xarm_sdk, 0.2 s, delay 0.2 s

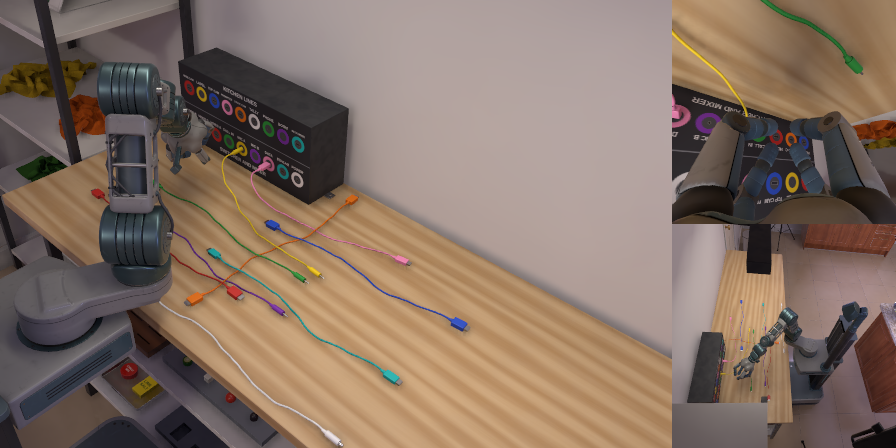R 607 238 110, 55 38 -75, 3 89 46, 30, tips 0 -25 157, 24 0 157, 0 24 157, -24 0 157. Base. Camera -324 -940 1026, 63 48 -62, 64 -77 5
arm.set_servo_cartesian([606.8, 238.0, 110.0, 148.2, 28.3, 161.8])
arm.set_gripper_position(157)
arm.move_thumb(0.0, -24.7, 157.1)
arm.move_index(24.2, 0.0, 156.9)
arm.move_middle(0.0, 24.0, 157.1)
arm.move_ring(-24.2, 0.0, 157.0)
base.move(0.0, 0.0, 0.0)

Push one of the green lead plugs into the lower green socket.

arm.set_servo_cartesian([580.3, 253.4, 108.5, 151.8, 25.5, 180.4])
arm.set_gripper_position(161)
arm.move_thumb(0.0, -24.8, 157.2)
arm.move_index(25.1, 0.0, 157.8)
arm.move_middle(0.0, 24.7, 157.5)
arm.move_ring(-24.7, 0.0, 157.4)
base.move(0.2, 0.0, 0.0)
